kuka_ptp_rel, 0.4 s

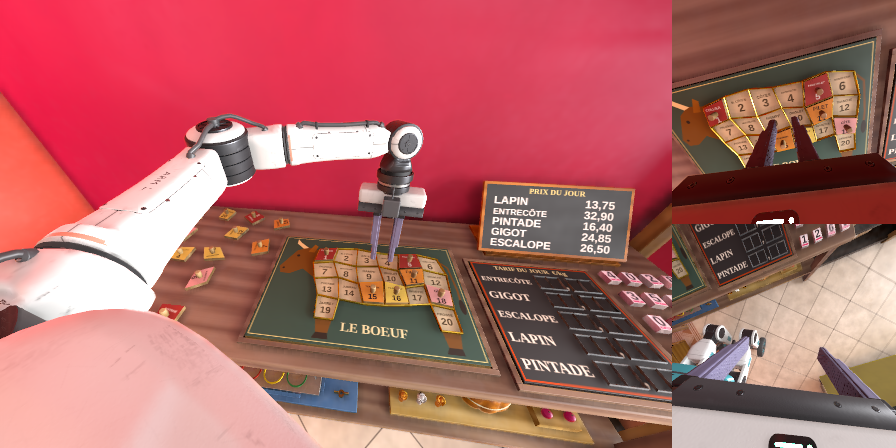R joints -5 116 31 108 -57 104 -149, 335 -382 269, 0 0 -100, 0 -100 0, 128. L joints 96 34 -95 79 103 -92 69, 513 186 73, -13 -6 -99, 41 -91 0, 28. Torso joints 260. Base. Head 36 38. Camera 140 51 461, 64 46 -62, 59 -81 0

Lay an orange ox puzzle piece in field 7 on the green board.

R: PTP_REL {A1 -0.15, A2 -0.48, A3 -0.31, A4 0.63, A5 -0.50, A6 -0.46, A7 0.22}
L: PTP_REL {A1 0.72, A2 16.41, A3 -0.83, A4 11.95, A5 -2.86, A6 0.92, A7 2.31}
SET_torso({t1 4.9})
